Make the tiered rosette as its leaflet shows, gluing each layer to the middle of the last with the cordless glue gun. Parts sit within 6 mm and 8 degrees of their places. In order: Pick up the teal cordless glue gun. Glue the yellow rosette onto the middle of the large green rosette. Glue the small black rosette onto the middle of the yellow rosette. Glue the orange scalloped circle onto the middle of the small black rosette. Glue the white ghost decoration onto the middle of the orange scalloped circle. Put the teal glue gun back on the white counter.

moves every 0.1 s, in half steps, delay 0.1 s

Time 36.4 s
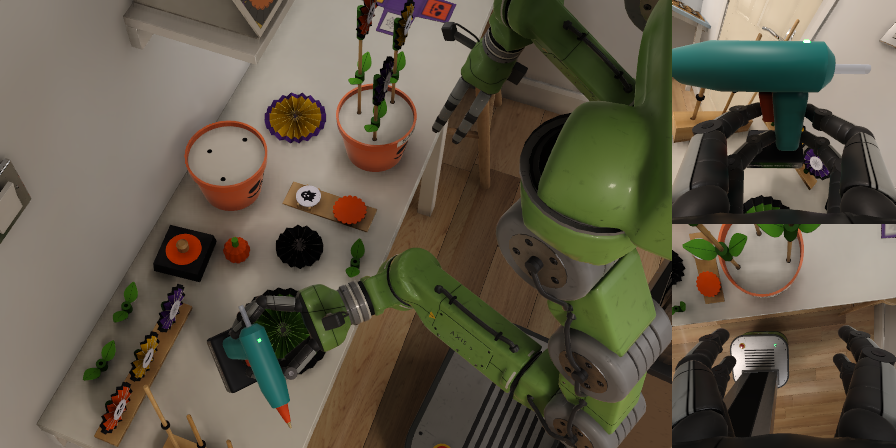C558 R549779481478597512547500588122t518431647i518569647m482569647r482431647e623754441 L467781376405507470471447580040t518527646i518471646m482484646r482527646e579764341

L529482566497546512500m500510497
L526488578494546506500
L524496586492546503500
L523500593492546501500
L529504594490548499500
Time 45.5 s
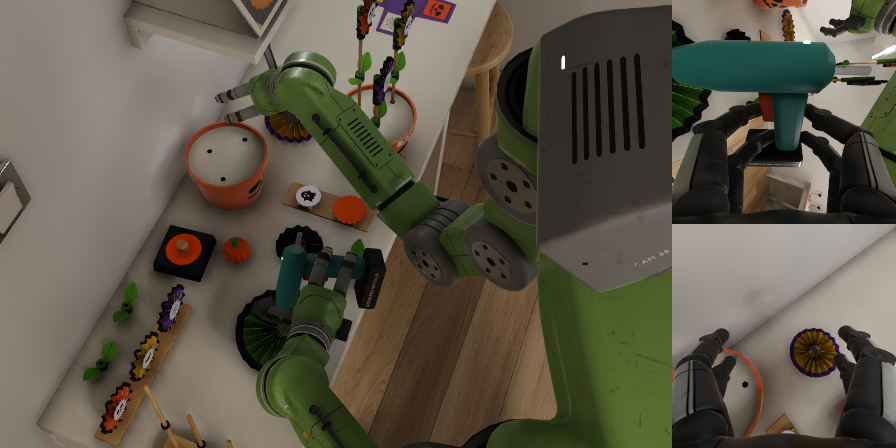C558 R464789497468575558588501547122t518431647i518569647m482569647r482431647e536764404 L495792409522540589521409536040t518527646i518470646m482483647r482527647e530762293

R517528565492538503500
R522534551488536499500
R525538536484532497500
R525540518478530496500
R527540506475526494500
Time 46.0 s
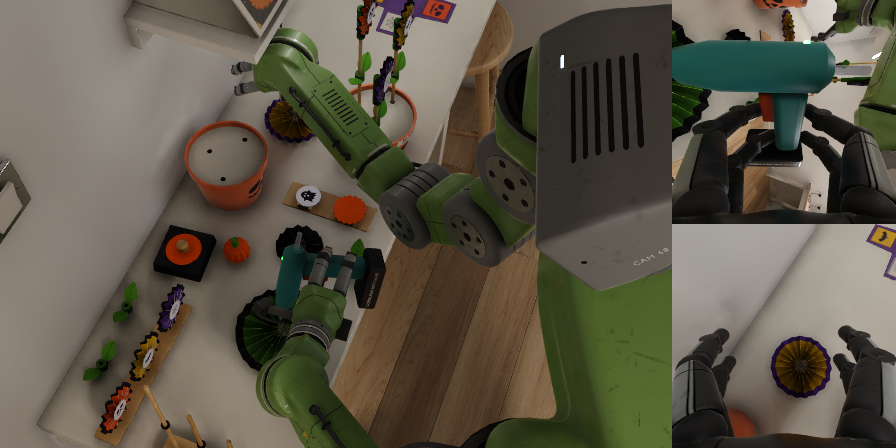C558 R470801512490583554599504513122t518431647i518569647m482569647r482431647e526757419 L495792409522540589521409536040t518527646i518470646m482483647r482527647e530762293

R524534496477520494500
R519526491479516493500
R514514493486510495500
R510506495492506497500
R506502496
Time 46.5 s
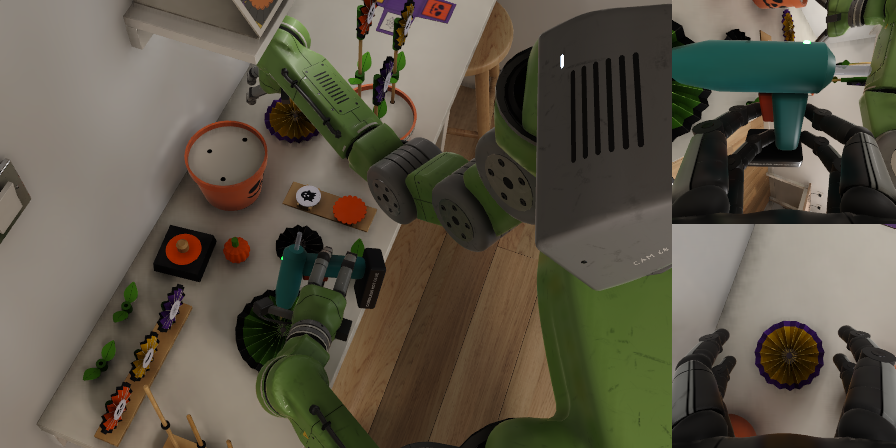C558 R475808511501591541600500499122t518431647i518569647m482569647r482431647e523753424 L495792409522540589521409536040t518527646i518470646m482483647r482527647e530762293

R504500496498502500500
hold
hold
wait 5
R502496496 L502496496
L502496494
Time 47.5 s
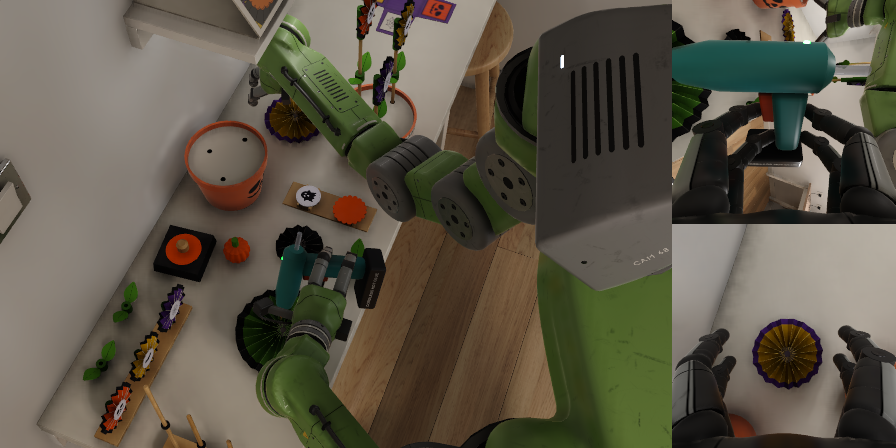C558 R475808511501592540600500498122t518431647i518569647m482569647r482431647e522753425 L495792409522540589521409536040t518527646i518470646m482483647r482527647e530762293

R500496496
hold
R502496498
R502500498 L502500498
R506514496 L502506500
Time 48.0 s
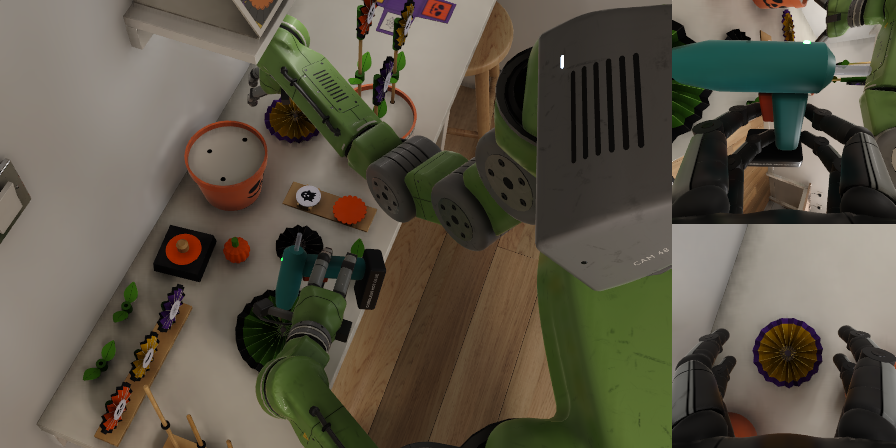C558 R475808511501592540600500498122t518431647i518569647m482569647r482431647e522753424 L495792409522540589521409536040t518527646i518470646m482483647r482527647e530762293

R508530495 L504512500
R508534495 L504512498
R506528496 L504510498
R502522498
R502518498 L502500498498500500500
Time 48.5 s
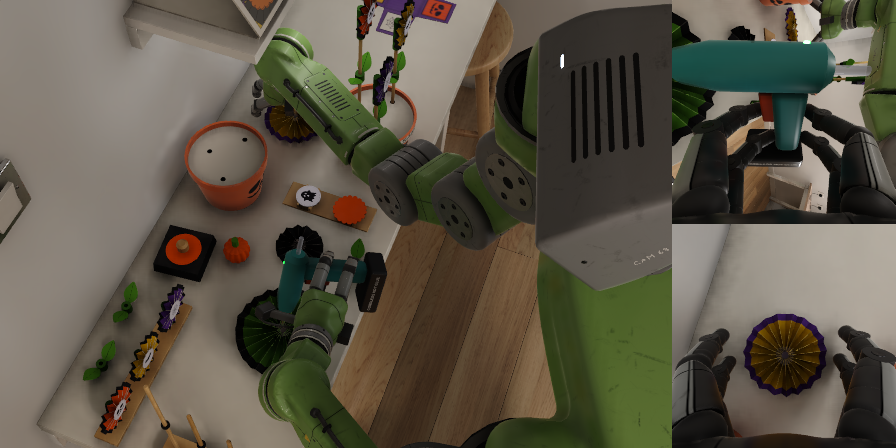C558 R476816510501592540600500498122t518431647i518569647m482569647r482431647e523755424 L496796409522540589521409536040t518527646i518470646m482483647r482527647e530762293

R502508498502500502500
hold
hold
hold
Rt500503500i500497500m500497500r500503500 Lt500494498i500510498m500516494r500490498
Rt500509500i500491500m500491500r500509500 Lt500489496i500516495m500522490r500484495
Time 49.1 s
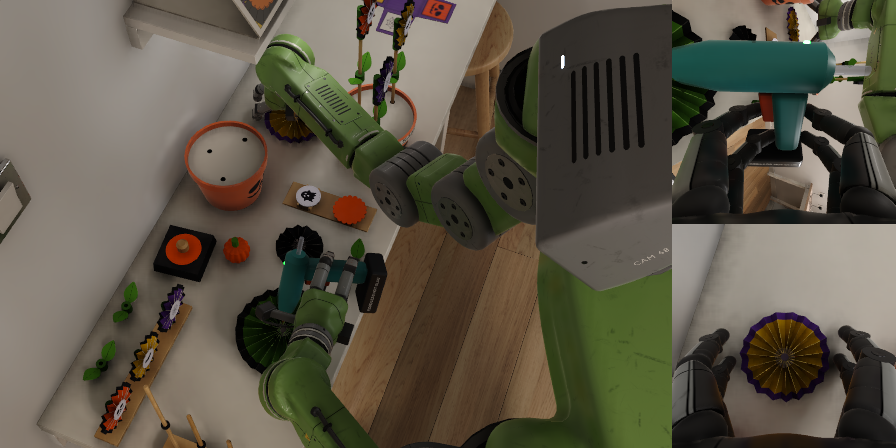C558 R476818510500591541600500498122t518431647i518569647m482569647r482431647e524755423 L496796409522541589521409537040t518527646i518470646m482483647r482527647e530762293

Rt500512500i500488500m500488500r500512500 Li500517495m500523489r500482494
Ri500488500m500488500r500512500 Lt500489497
Rt500506500i500489500m500489500r500511500 Li500512497m500521491
Rt500504500i500495500m500495500r500505500
Rt500505499i500496500m500499500r500501500
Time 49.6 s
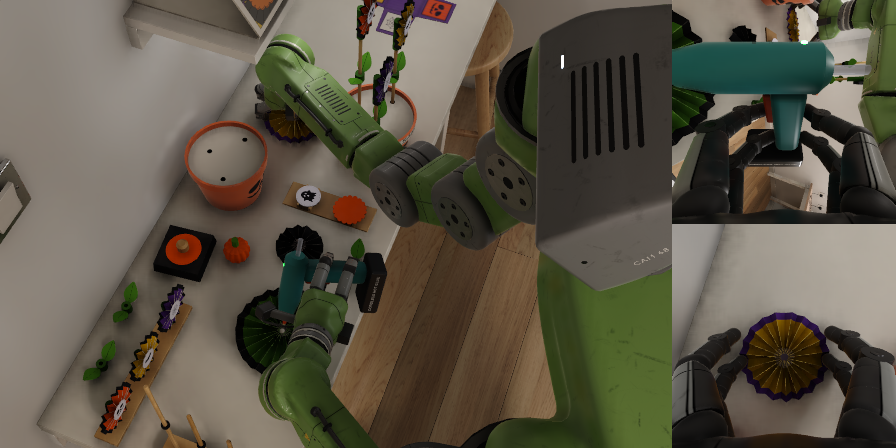C558 R476818510500591541600500498091t518445647i518552647m482555647r482445647e524755423 L496796409522541589521409537034t519525645i518475645m482483647r482526646e530762293

Rt500501500m500498500r500502500
Rt500498501i500492501m500491501r500509501
Rt500503501i500485500m500483501r500517501
Rt500510501i500479499m500475500r500524500
Rt500510500i500484498r500525499
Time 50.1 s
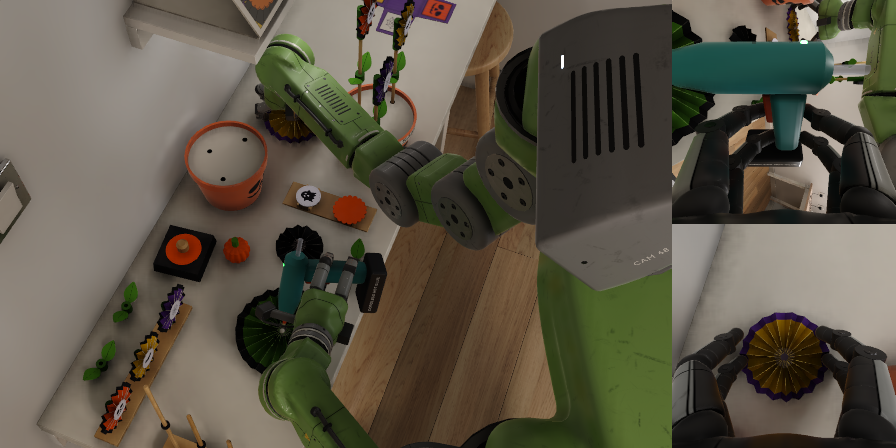C558 R476818510500591541600500498075t518449648i518540647m482555647r482445647e524755423 L496796409522541589521409537034t519525645i518475645m482483647r482526646e530762293

Rm500475499
Rt500501500i500499500m500476500r500524500
Rt500495499i500520501m500493500r500507500
Rm500492500r500508500
Rm500491500r500509500
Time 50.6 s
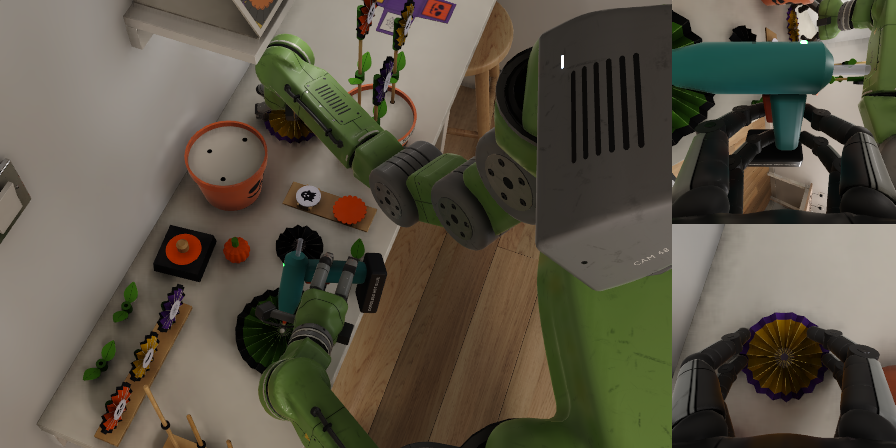C558 R476818510501591541600500498069t518453647i518539647m482555647r482445647e524755423 L496796409522541589521409537034t519525645i518475645m482483647r482526646e530762293

Rm500490500r500510500
Rm500489500r500511500
R502496498m500488500r500512500 Lt500491497i500509497m500520491r500484495
R502484498m500486500r500513500 L502498498t500493498i500507498m500518493r500487496
R500468498502500500500m500485499r500514499 Lt500494498i500505499m500516494r500488497
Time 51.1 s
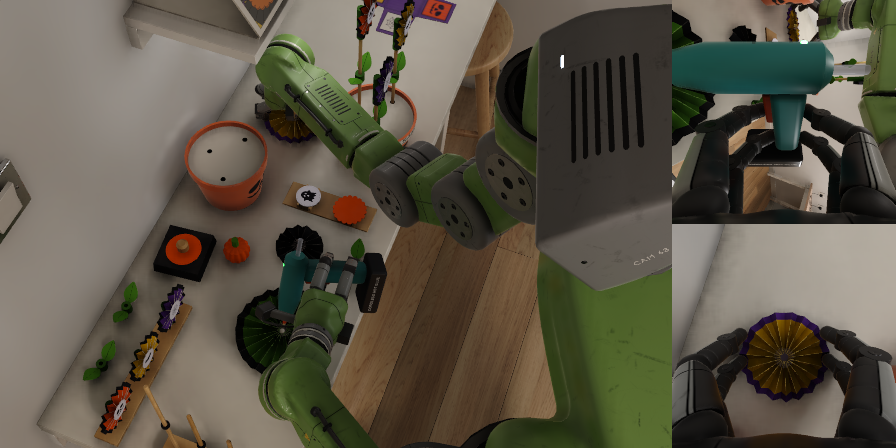C558 R476817510500591541600500498081t518451647i518548646m482555646r482445646e524755423 L496796409522541589521409537035t519525645i518474645m482483647r482526646e530762293

R498456494506496502500m500484499r500516499 Lt500495498i500505499m500515494r500490497
R497448492512490501500m500483500r500517500 L502494496t500496499m500514495r500491498
R493442490520484503500m500482500r500518500 L507480481502500502500
R491442489527480506500m500481500r500520500e523530460 L513468463506500502500i500506499m500513495r500492498
R491442487529478506500m500480500r500521500e527532458 L524470440510502503500t500496499e517502481
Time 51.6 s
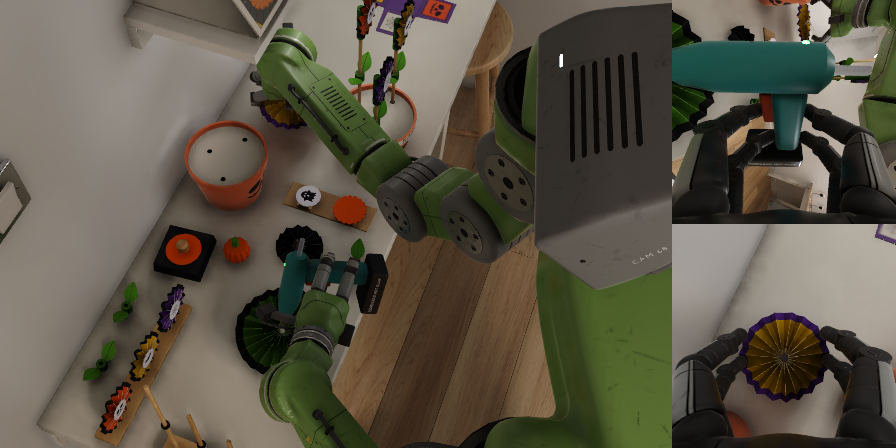C558 R474804509495586551600502507081t518451647i518548646m482555646r482445646e526757419 L497793407521540589522409536038t519526646i518472646m482483647r482526647e531762292

R491440487529478506500m500479500r500522500 L532478419512504503500
R489440481529476506500m500478500r500523500 L531480409516502505500r500492498
R490444471526472504500m500477500r500524500 L525484406518504505500
R493448452520468503500m500475500r500525499 L513486405518506505500m500512496
R497456434514466499500m500474500r500526499 L503490408518504505500
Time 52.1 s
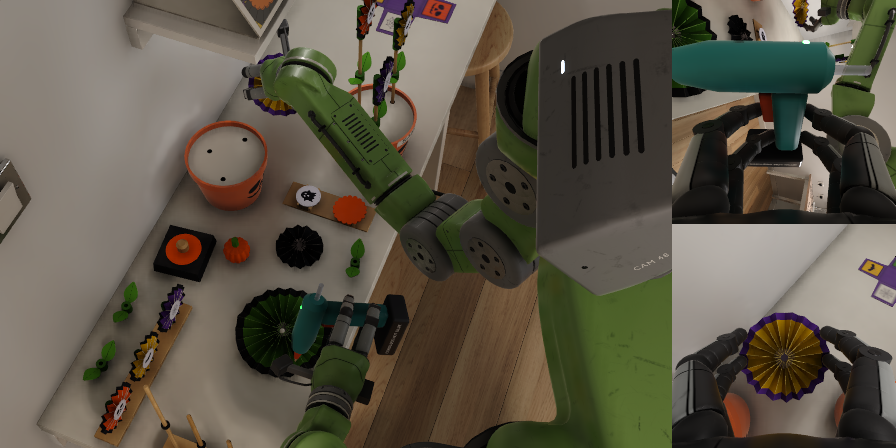C558 R471788504476570567595502531081t518451647i518548646m482555646r482445646e534764407 L503787384523529593526406523039t519526646i518471646m482483647r482527647e546760278

R502468416504466494500m500473499r500527499 L496492416518504505500
R503478404495466488500m500472499r500528499 L493496426516504505500i500506499
R505490397489466487500m500471499r500529499 L492496444512504503500
R508498395483468485500m500470498r500530498 L493498462508504501500
R508502393481470483500m500468498r500531498 L497500480506502500500
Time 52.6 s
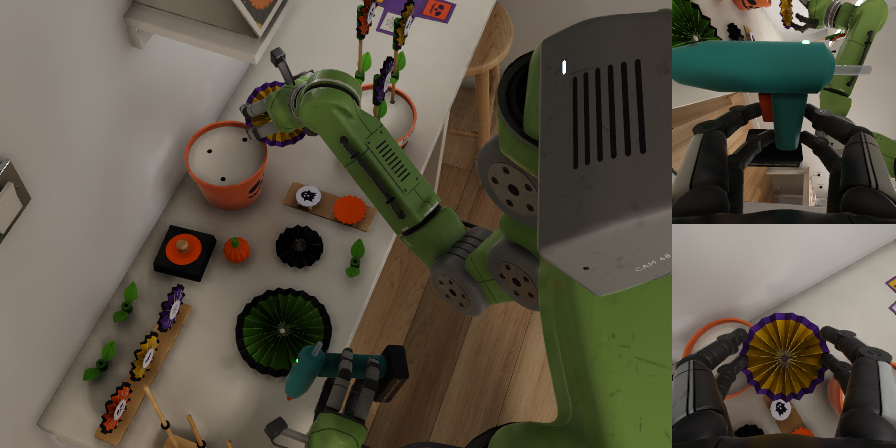C558 R471782479462574556580496560081t518451647i518548646m482555646r482446646e544767395 L501785365524517595531405510039t519526646i518471646m482483647r482526647e557759280

R508504395481472481500m500467498r500532498
R508508393481470481500m500466497r500533497
R508512391481470483500m500466497r500534497 L502498498
R506518391483470485500m500465496r500535497
R504524393483470485500m500464496r500536497
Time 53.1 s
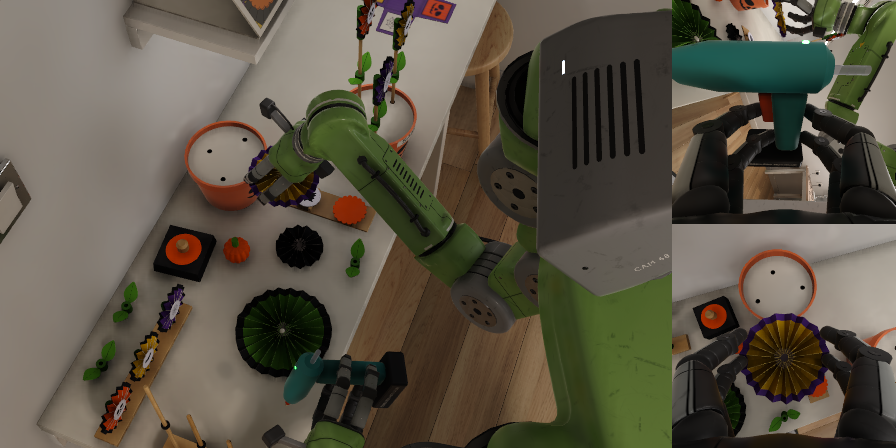C558 R473784449462586533560496580081t518451647i518548646m482555646r482445646e551765388 L501785364525515596530405508039t519526646i518471646m482483647r482526647e558759282

R504532395485472487500m500463496r500537496
R503538398489472491500m500462495r500538496
R501546398492472495500m500461495r500539496
R501552400494472494500m500460495r500540495
R499558404496472498500m500459494r500541495
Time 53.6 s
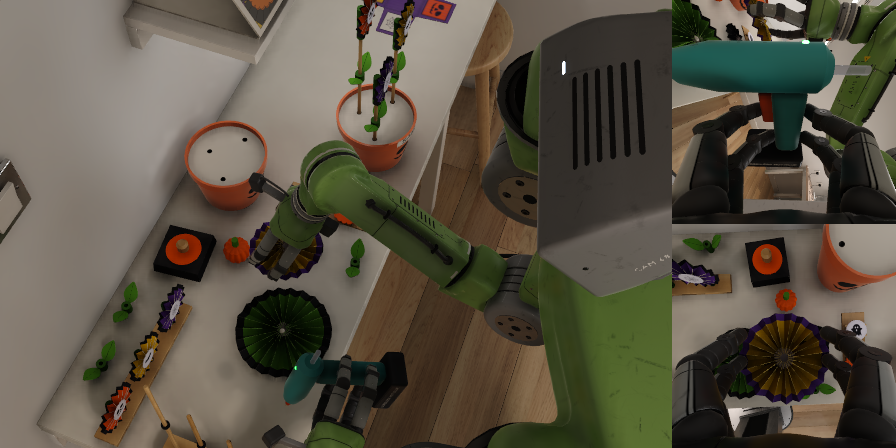C558 R473794421464592516537499593081t518451647i518548646m482555646r482445646e560764382 L501785363525516596530405508039t519526646i518471646m482483647r482526647e558759282

R497562410496474500500m500458494r500542494
R498556424498478500500m500457494r500543494
R500546440498482500500r500544494
R499532458498488502500m500456494r500545494
R500520476m500455493r500546493
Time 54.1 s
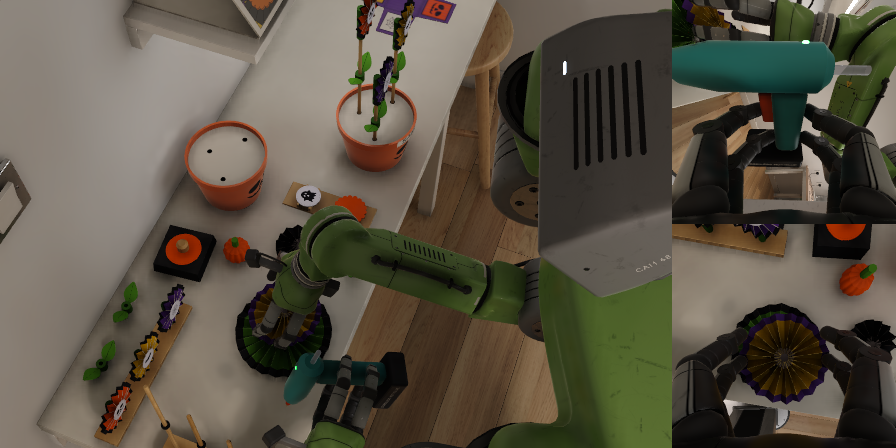C558 R472808401462592507518499598081t518451647i518548646m482555646r482445646e570765383 L501785363525516596530405508039t519526646i518471646m482483647r482526647e558759282

R501510488500498500500
R502504494500498500500
hold
hold
hold
R500500498
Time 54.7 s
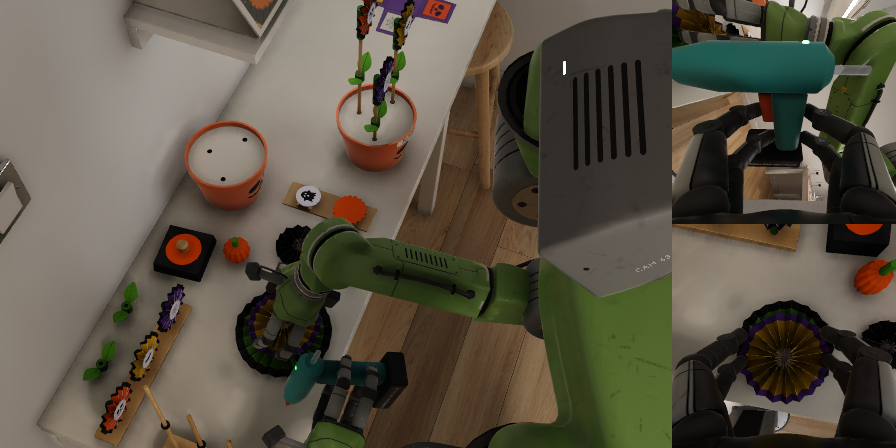C558 R472810398461592507516499599081t518451647i518548646m482555646r482445646e572765383 L501785363525516596530405508039t519526646i518471646m482483647r482526647e558759282

hold
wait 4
R500500502 L500500502
R500502502
hold
hold
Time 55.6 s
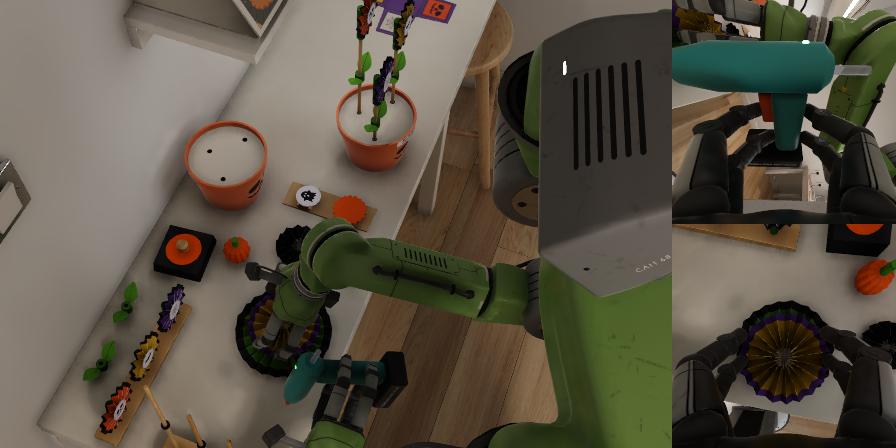C558 R472810398461592507516500599081t518451647i518548646m482555646r482445646e571765383 L501786364525516596530405508039t519526646i518471646m482483647r482526647e557759282

hold
R500508500
R498518502498500500500
R498520502
R500516500
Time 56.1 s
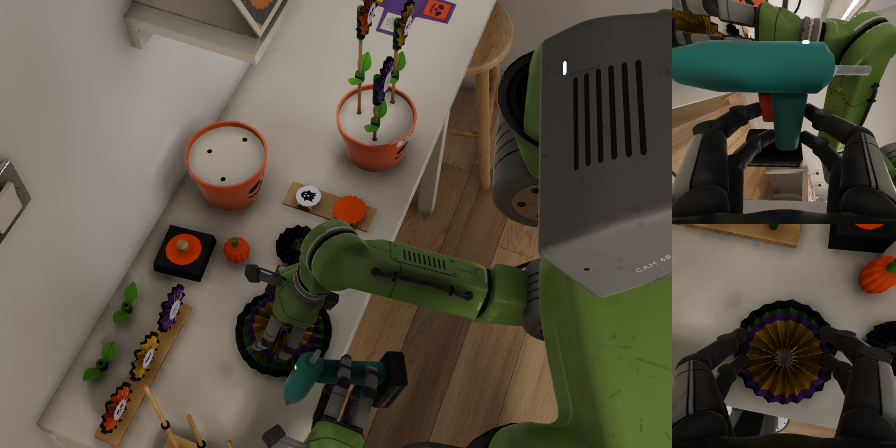C558 R472813399461592506516500599081t518451647i518548646m482555646r482445646e571765383 L501786364525516596530405508039t519526646i518471646m482483647r482526647e557759282

hold
hold
hold
Rt500494500i500506500m500499500r500501500
Rt500488500i500512500m500505500r500494500
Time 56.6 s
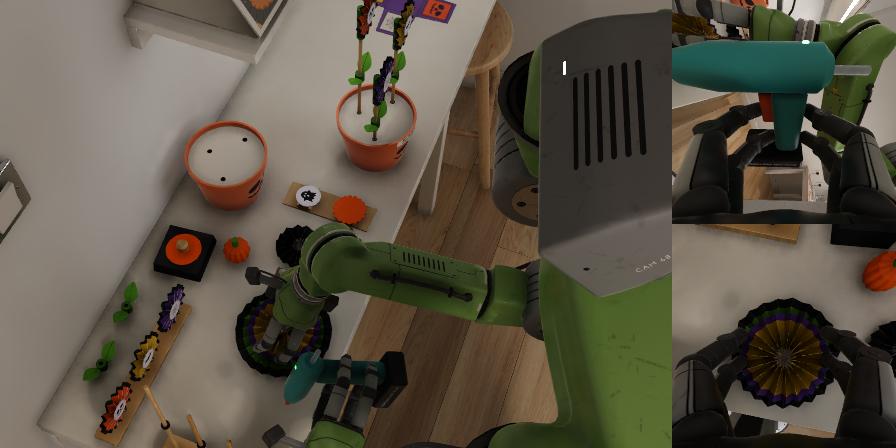C558 R472814398461592506516500599082t518451647i518549647m482555646r482445646e571765383 L501786364525516596530405508039t519526646i518471646m482483647r482526647e557759282

Rt500487500i500516500m500513500r500487500 Lt500497499i500507498
Rt500483500i500517500m500518500r500482500
Ri500514500m500515500r500486500
Rt500494500m500507500
Rt500497500i500503500
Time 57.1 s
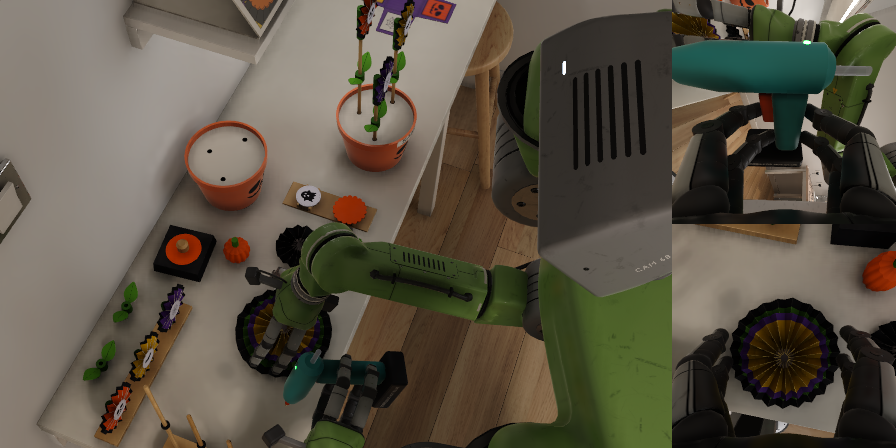C558 R472814398461592506516500599126t518429647i518573647m482574646r482426646e571765383 L501786364525516596530405508040t519527646i518471646m482483647r482527647e557759282

Rt500496499
Rt500498500 Lm501512495
R502488500t500509500i500494500m500494500r500506500
R502468502500496500500t500513500i500489500m500488500r500512500
R503458510502488500500t500511500i500489500m500488500r500511500
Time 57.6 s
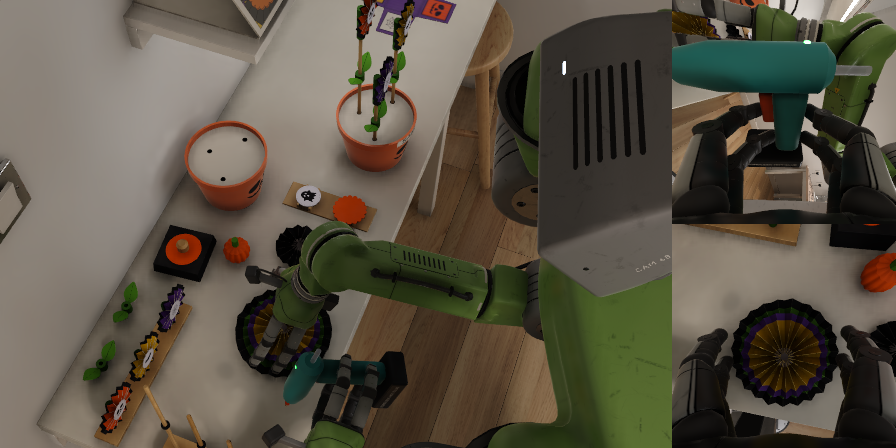C558 R472812399461592506515500599122t518432647i518570647m482570647r482430647e572765383 L501786364525516596530405508040t519527646i518471646m482483646r482527647e557759282

R506462522504478498500t500507500i500489500m500489500r500511500
R510468531504466496500t500506500i500490500m500490500r500510500
R511470539504458496500i500496500m500496500r500504500
R511472541504454496500t500505500i500496500m500496500r500504500
R509472543506452496500t500497500i500496500m500496500r500504500
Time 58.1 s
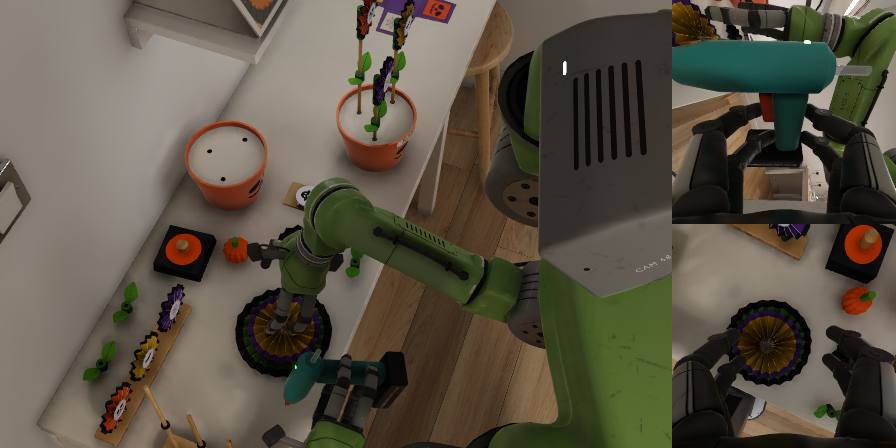C558 R474803406463593497486497599096t518444647i518556647m482555647r482444647e568764381 L501786364525516596530405508040t519527646i518471646m482483646r482527647e557759282

R509474543506452496500t500501500i500489500m500489500r500511500 L503500516496500500500
R511478543504454496500i500499500m500499500r500501500 L507502542492498499500
R509486545502454498500t500504500i500498500m500498500r500502500 L509502568488498497500
R507496544502454498500i500504500m500505500r500496500 L506504586484496495500
R507504544502454496500 L501504596481494493500i501506499r501492498
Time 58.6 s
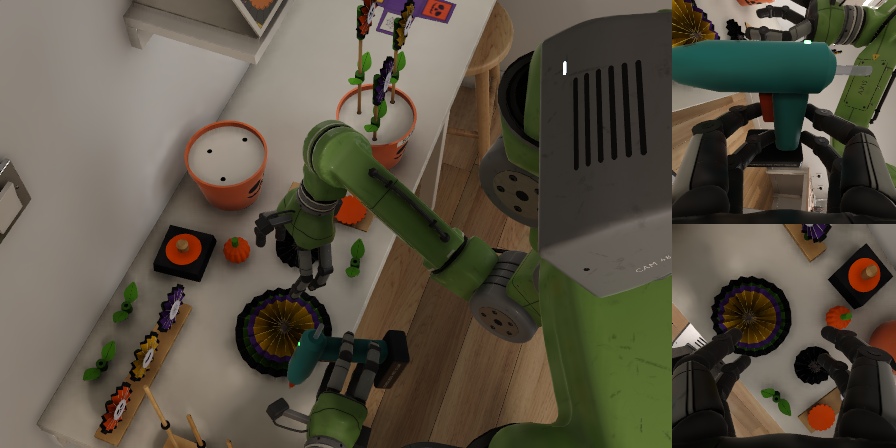C558 R477798419470594484441495580087t518447647i518550647m482550647r482450647e554763385 L502787377524524594528405517040t519527646i518471646m482483646r482527647e551760277

R505512544500454496500 L493502599482494495500i501506499m501512496r501492498
R503518544498454496500 L485502595482496495500i501506499m501512496r501492498
R505526544498454496500 L479502592484496495500i501506499m501512496r501492498
R505528540498458496500 L476502580486496497500m501512496r501492498
R505528536498464498500 L478498562488496497500i501507499m501512496r501492498
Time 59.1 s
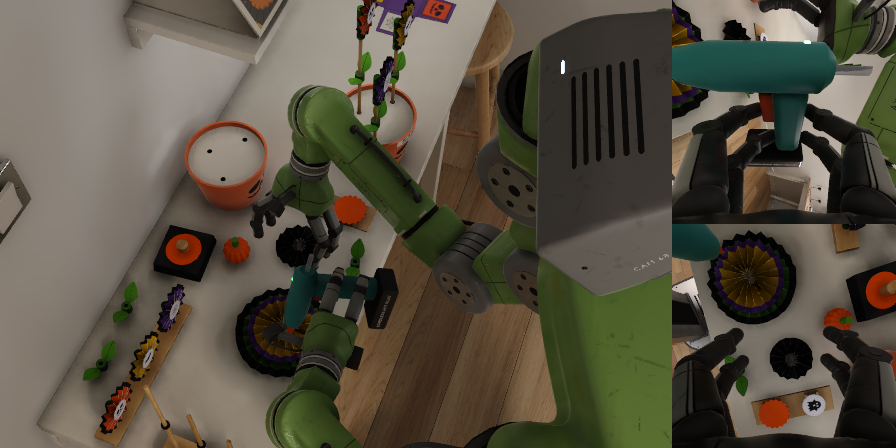C558 R478803430482594472414498551089t518447647i518552647m482553647r482447647e545762394 L499789401523536591523408531040t519527646i518471646m482483647r482527647e537761285

R504522528498470498500 L485496541t500496500i501507499m501512496r501492498
R503514518500478498500 L494498523496498500500i501507499r501492498
R503506510502488500500 L499498508i501507499r501492498
R502502502500494500500 Lr501492498
R502500498500498500500 Lr501492498
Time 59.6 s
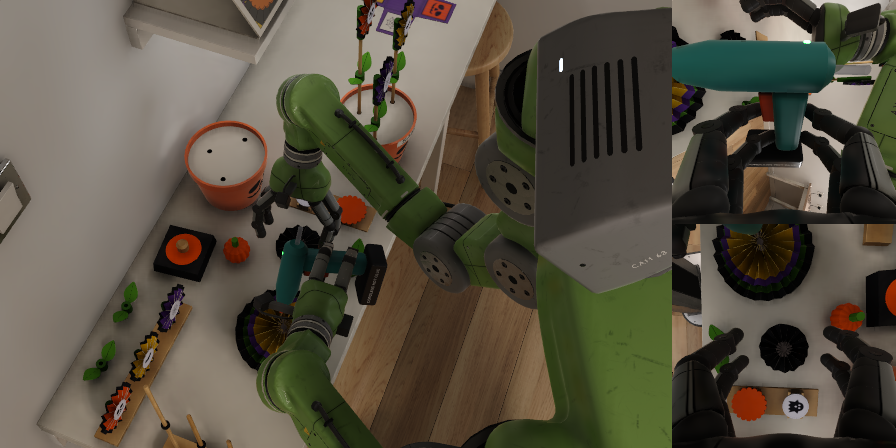C558 R479808436489594467405500531089t518447647i518552647m482553647r482447647e539761401 L496789409521541589522409536040t519527646i518470646m482483647r482527647e530761293

Lr501492498
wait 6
L502496496
R502496496
hold
R502498498
